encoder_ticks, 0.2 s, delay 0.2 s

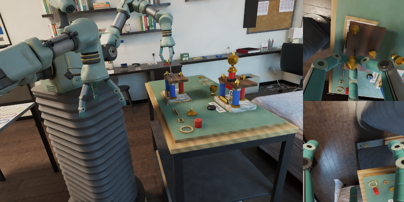R joints 96 38 -74 130 -119 127 139, 354 -147 233, 0 0 -100, 0 100 0, 142, tips 0 -82 147, 71 41 147, -71 41 147. L joints 4 139 -25 116 -67 68 62, 299 491 268, -1 1 -100, 17 99 1, 20, tips 0 15 146, 17 -10 146, -16 -10 147. Torso joints 384. Base. Camera 845 -537 463, -53 76 -37, 84 53 -10
3137,2483,1204,3530,695,3493,3633,142,0,-82,147,71,41,147,-71,41,147,2089,3627,1764,3369,1290,2827,2755,20,0,15,146,17,-10,146,-16,-10,147,384,0,0,2048

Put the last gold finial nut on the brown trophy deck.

3136,2483,1205,3531,695,3493,3635,142,0,-82,147,71,41,147,-71,41,147,1924,3571,1951,3425,1203,2755,3209,5,0,5,141,2,-2,139,0,-2,139,384,0,0,2048
